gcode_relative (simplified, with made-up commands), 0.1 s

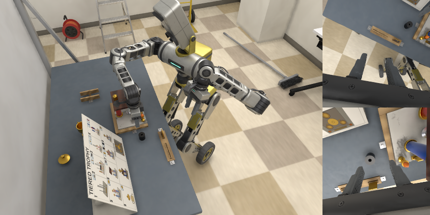R 467 39 128, 0 -1 -100, -54 -84 1, 57. L 334 288 293, 28 -9 -95, -29 -96 0, 42. Base. Camera 943 733 1106, -47 -49 -73, -69 72 -4

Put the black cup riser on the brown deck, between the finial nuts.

T1 G91 G1 X0.7 Y8.1 Z-17.9 A0.0 B0.0 C0.6 S56.9
